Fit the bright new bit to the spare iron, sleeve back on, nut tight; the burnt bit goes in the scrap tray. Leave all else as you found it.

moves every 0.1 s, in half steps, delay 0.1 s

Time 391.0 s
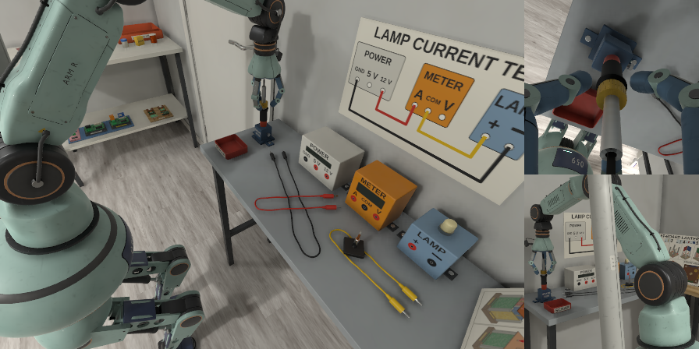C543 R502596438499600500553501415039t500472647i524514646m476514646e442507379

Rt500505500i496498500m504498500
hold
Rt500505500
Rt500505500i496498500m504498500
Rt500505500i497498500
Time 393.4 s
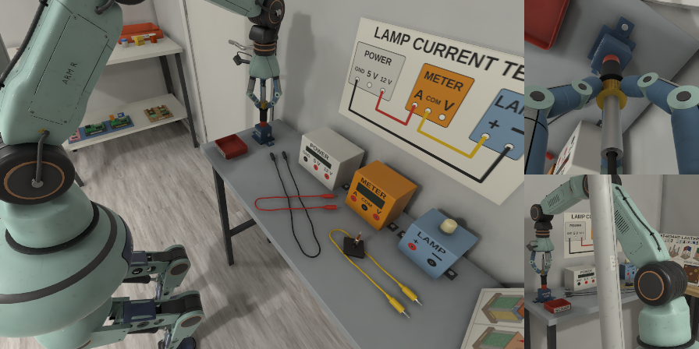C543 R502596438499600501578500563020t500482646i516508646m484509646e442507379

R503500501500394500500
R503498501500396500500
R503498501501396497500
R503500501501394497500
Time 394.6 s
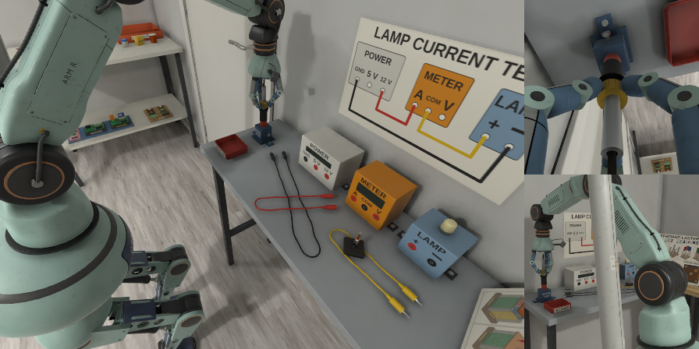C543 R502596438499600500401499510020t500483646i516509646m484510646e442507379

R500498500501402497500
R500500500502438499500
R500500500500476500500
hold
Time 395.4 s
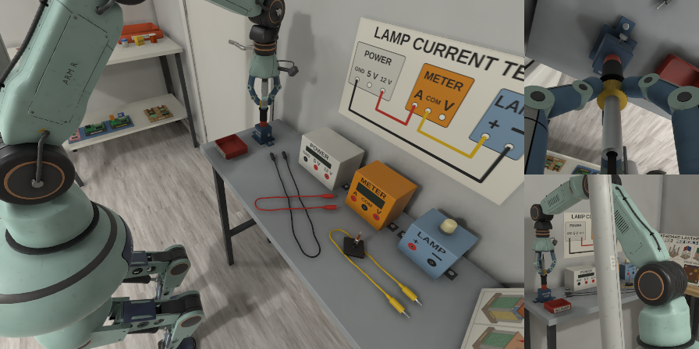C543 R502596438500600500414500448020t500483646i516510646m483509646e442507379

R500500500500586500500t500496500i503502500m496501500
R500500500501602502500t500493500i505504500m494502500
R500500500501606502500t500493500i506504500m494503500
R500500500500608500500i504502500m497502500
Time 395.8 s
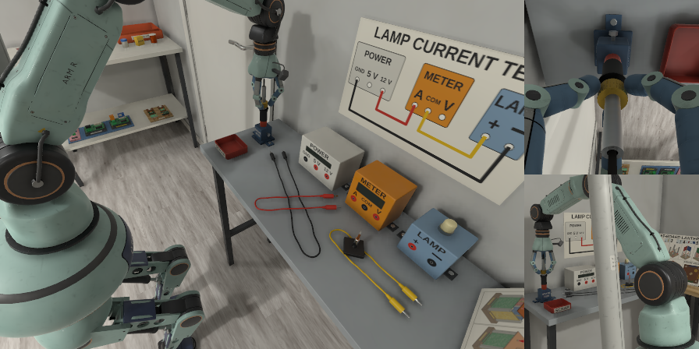C543 R502596438500600500400500500028t500479646i519511646m480511646e442507379

R500500500500606500500
R500500500501606502500
R500500500501606502500
R500500500500606500500
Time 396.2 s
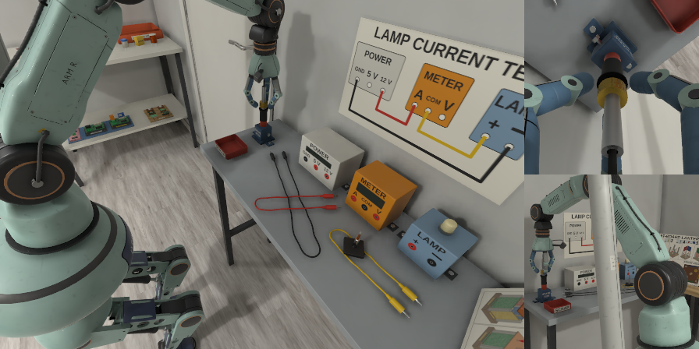C543 R502596438500600501430499572037t500474646i523513646m477513646e442507379

R500500500500606500500
R500500500501606502500
R500500500501606502500
R500500500501608502500
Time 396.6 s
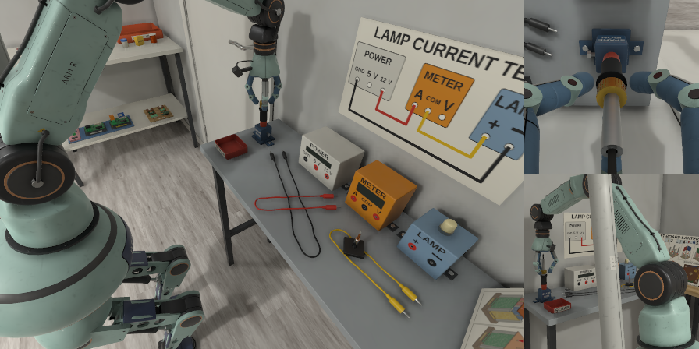C543 R502596438500600501512499599037t500474646i523513646m477513646e442507379

R500500500501606502500
R500500500500604500500
R500500500498606501500
R500500500501606502500
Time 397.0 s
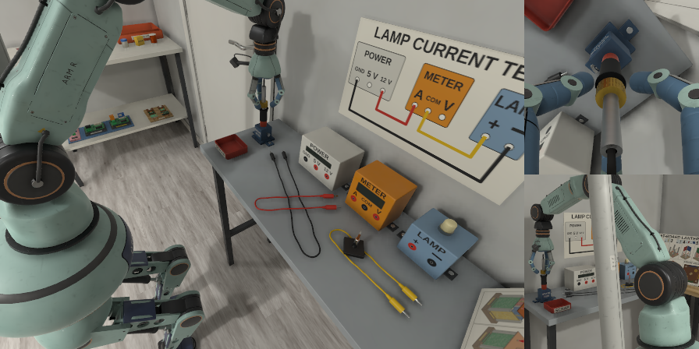C543 R502596438500600501573500568037t500474646i523513646m477513646e442507379

R500500500501606502500
R500500500500604500500
R500500500500604500500
R500500500500606500500
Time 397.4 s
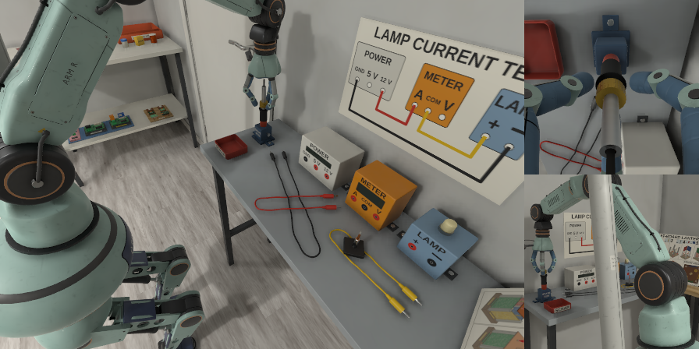C543 R502596438499600500600501495037t500474646i523513646m477513646e442507379

R500500500500606500500
R500500500500606500500
R500500500501608502500
R500500500501606502500
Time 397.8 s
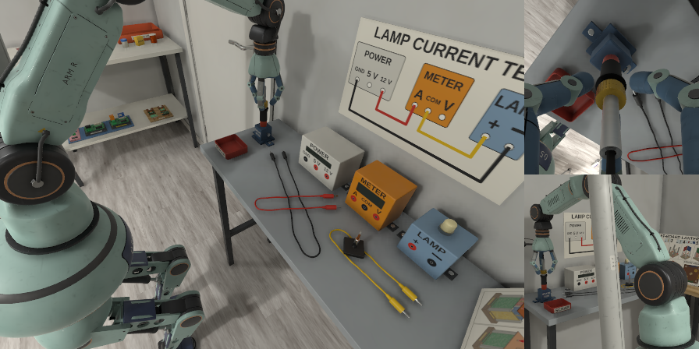C543 R502596438500600500567500426037t500474646i523513646m477513646e442507379

R500500500500604500500
R500498500500606500500
R500498500500600500500
R500500500500562500500
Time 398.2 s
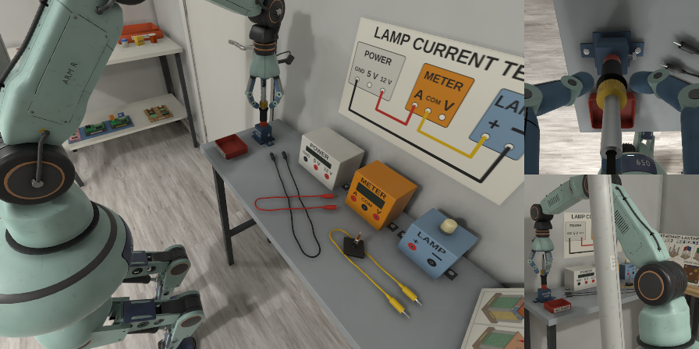C543 R502596438499600500484500401037t500474646i523513646m477513646e442507379

R500500500500522500500
hold
hold
Rt500504500i497498500m503498500
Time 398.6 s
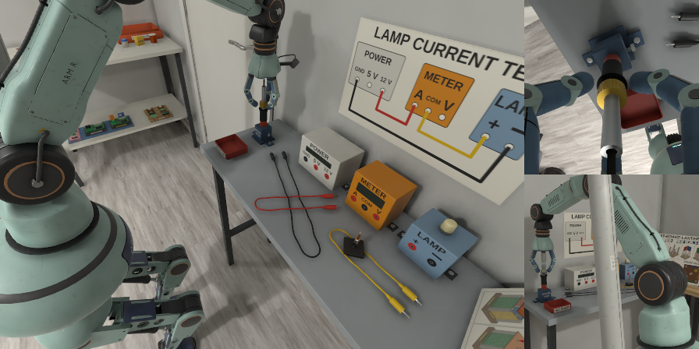C543 R502596438500600500466500406037t500474646i523513646m477513646e442507379

hold
Rt500504500
Rt500504500i497498500m503498500
Rt500504500i497498500m503498500
Rt500504500i497498500m503498500
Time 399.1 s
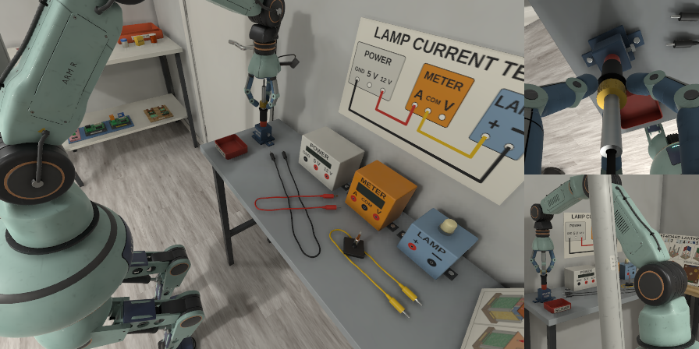C543 R502596438500600500466500406029t500478646i520511646m480511646e442507379

Rt500504500i497498500m503498500
Rt500499500i497498500m500501500
Rt500499500i496498500
Rt500504498i496498498m504498498
Rt500511496i490494495m512493495
R500502500i490494494m512493495
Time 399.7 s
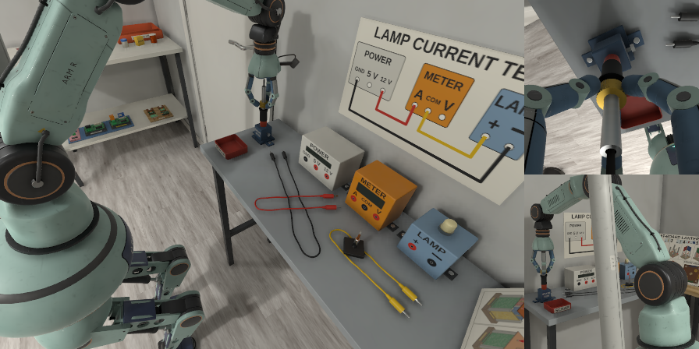C543 R502596438500600500467500406022t500482646i516509646m483510646e442507379

R500500500500492500500t500511496i488493494m513492494
R500500500500454500500t500511495i487493493m513492493
R500500500500416500500m514492493
R500500500499398498500t500512495
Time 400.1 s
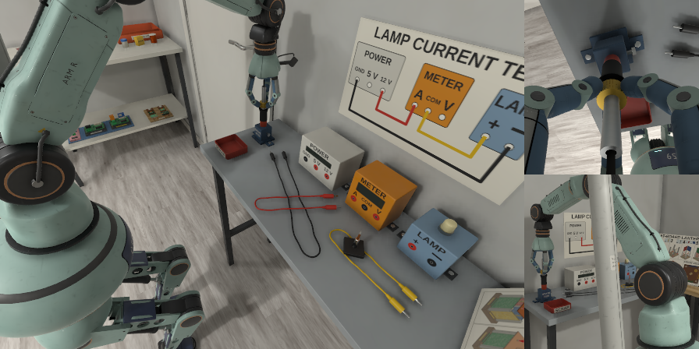C543 R502596438499600500489500401020t500482646i515509646m483510646e442507379

R499500498499392498500t500513493i485491491m517491491
R499500498500392500500t500515493i484490491m519490490
R499500498500392500500t500516492i482490489m519489489
R501500497500394500500
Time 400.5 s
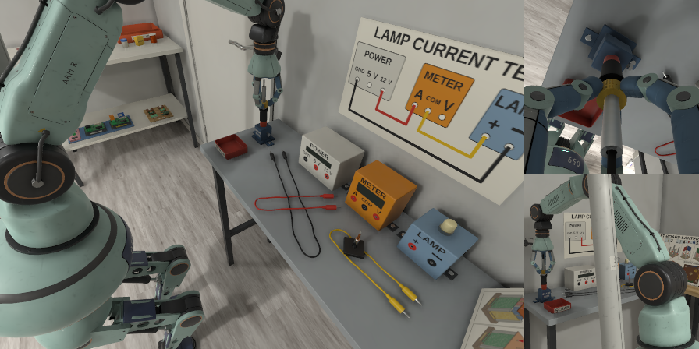C543 R502596438499600500563501423020t500483646i515508646m484510646e442507379

R502500499500392500500
R502500499500392500500
R501500497499392498500
R502500499501394497500
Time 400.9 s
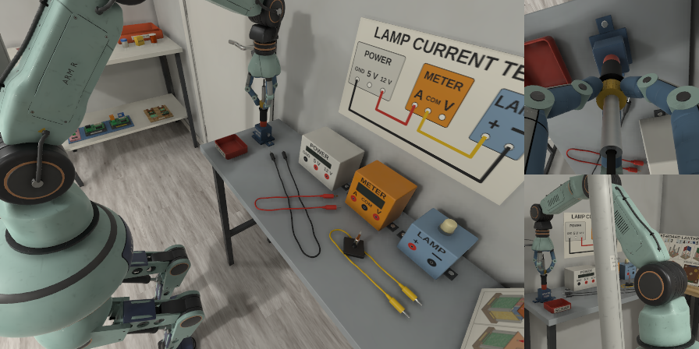C543 R502596438499600500600501492020t500482646i515508645m484509646e442507379

R502498499500394500500
R502498499500394500500
R502500499499392498500
R504500499499394498500
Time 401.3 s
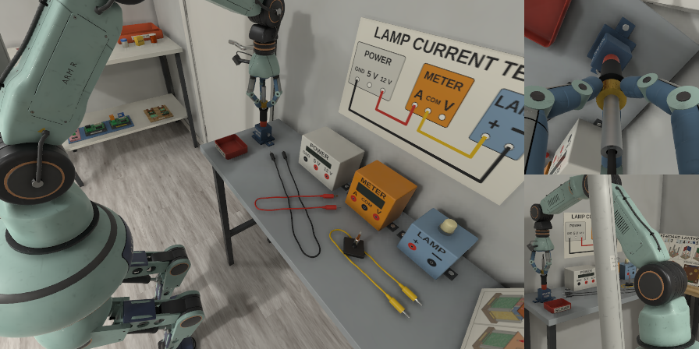C543 R502596438499600500575500566020t500482646i515508645m484509646e442507379

R504500499500392500500
R503500501500392500500
R503498501500392500500
R503498501499394498500i483491490m519490489
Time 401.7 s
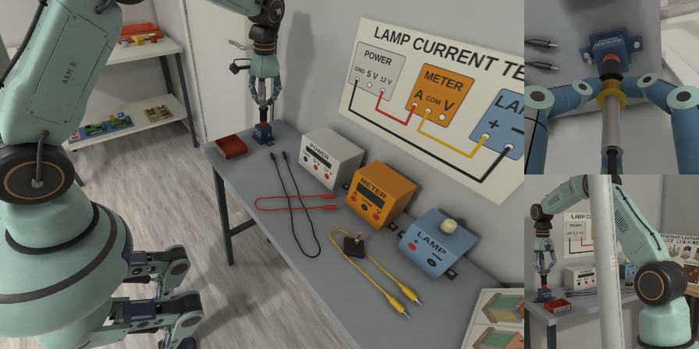C543 R502596437499600500504500600020t500483646i515508645m484510646e442507379

R503500501501394497500
R503500501502392499500
R503500501500394500500
R501500502499394498500
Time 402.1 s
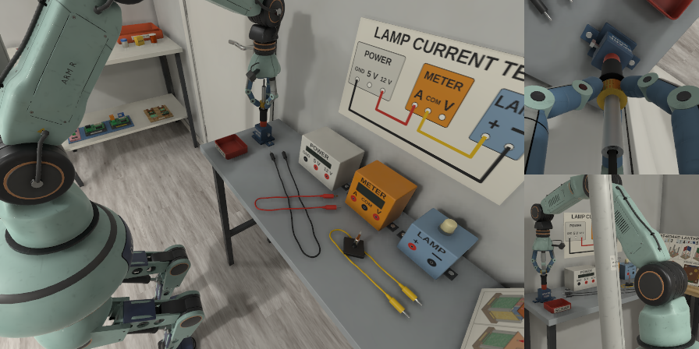C543 R502596437499600500425499566020t500483646i516509645m485510646e442507379

R501498502499392498500
R501498502500390500500
R501500502500392500500
R500500500500394500500
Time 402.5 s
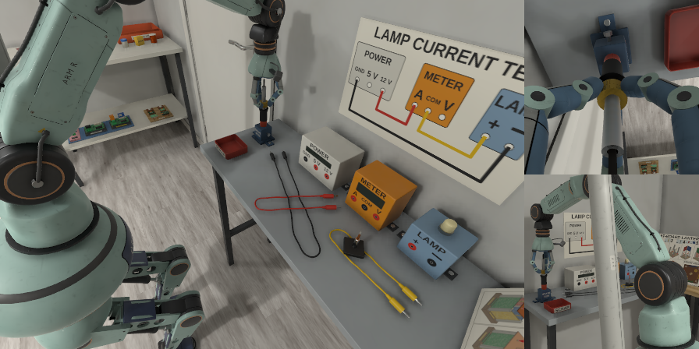C543 R502596437499600500400499491020t500483646i516509645m485511646e442507379

R500500500499400498500
R500500500502438499500
R500498500502476499500
R500500500500496500500
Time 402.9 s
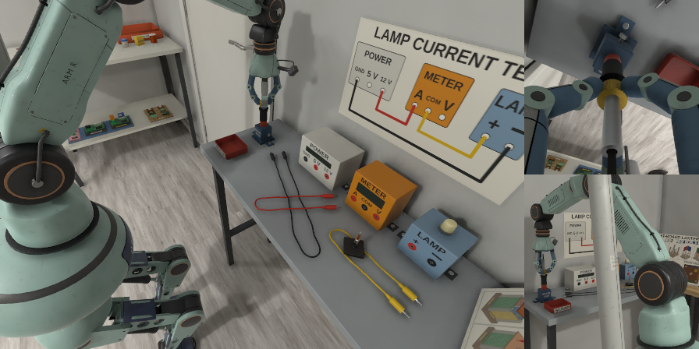C543 R502596438500600501416500446020t500483646i516509645m484510646e442507379

hold
Rt500512494i486493493m514491492
R500500500500506500500t500504498i495498498m505497498
R500500500500518500500t500499500i501501500m499501500
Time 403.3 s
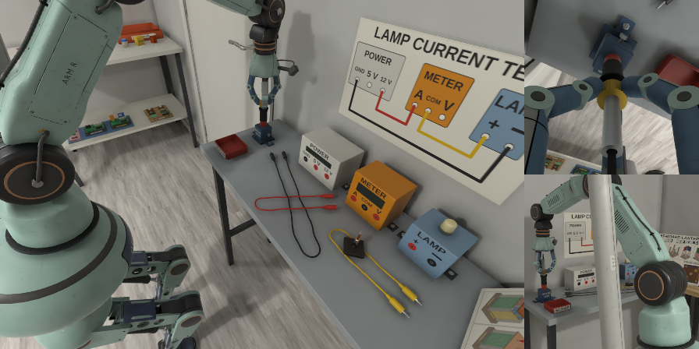C543 R502596438500600500415500448020t500483646i516509646m484511646e442507379

R500500500500552500500t500497500i503502500m497501500
R500500500500586500500t500495500i504502500m496502500
R500500500500604500500t500492500i506504500m494502500
R500500500501606502500t500494500
